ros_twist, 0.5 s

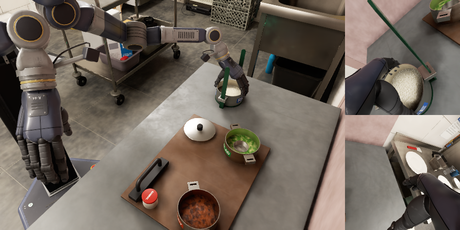R 494 30 315, 0 0 -100, 88 -48 0, 96, tips 15 -12 123, 21 106 124, 4 106 125, -13 107 122, -28 104 102. L 362 724 50, 0 -1 -100, -95 -30 0, 96, tips 15 14 122, 21 -112 120, 4 -112 123, -13 -108 121, -28 -102 104. Base. Camera 890 1 738, -56 44 -70, 62 78 -1

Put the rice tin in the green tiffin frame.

right_twist: {linear: {x: 0.000, y: 0.000, z: 0.000}, angular: {x: 0.00, y: 0.00, z: 0.00}}
right_gripper: {position: 0.096}
right_thumb: {thumb_x: 0.000, thumb_y: 0.000, thumb_z: 0.000}
right_index: {index_x: 0.000, index_y: 0.000, index_z: 0.000}
right_middle: {middle_x: 0.000, middle_y: 0.000, middle_z: 0.000}
right_ring: {ring_x: 0.000, ring_y: 0.000, ring_z: 0.000}
right_little: {little_x: 0.000, little_y: 0.000, little_z: 0.000}
left_twist: {linear: {x: -0.001, y: -0.002, z: -0.003}, angular: {x: 0.00, y: 0.01, z: 0.00}}
left_gripper: {position: 0.096}
left_thumb: {thumb_x: 0.007, thumb_y: 0.043, thumb_z: -0.008}
left_index: {index_x: 0.001, index_y: -0.028, index_z: -0.010}
left_middle: {middle_x: 0.000, middle_y: -0.032, middle_z: -0.006}
left_ring: {ring_x: -0.003, ring_y: -0.023, ring_z: -0.006}
left_little: {little_x: 0.001, little_y: 0.003, little_z: -0.001}
cmd_vel: {linear: {x: 0.000, y: 0.000}, angular: {z: 0.000}}
